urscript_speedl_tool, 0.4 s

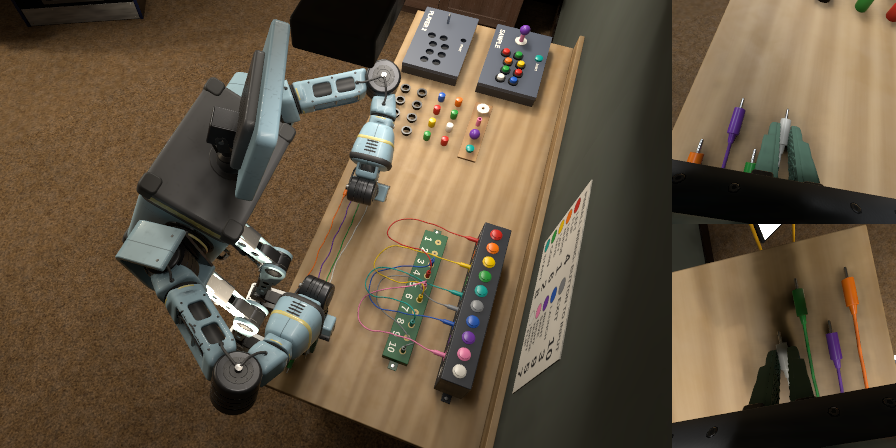R -81 1381 406, -13 93 -35, -94 0 34, 11. L 111 1381 908, 23 78 58, 93 -1 -36, 11. Base. Camera 1396, -1 87 49, 100 1 0

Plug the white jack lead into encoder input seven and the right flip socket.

speedl(in_tool([-0.001, -0.010, -0.116, 0.11, 0.00, -0.29]), a=5) # right
rq_move(255) # right
speedl(in_tool([0.022, 0.009, -0.125, -0.04, -0.30, -0.24]), a=5) # left
rq_move(255) # left
set_base([0.000, 0.000, 0.000])
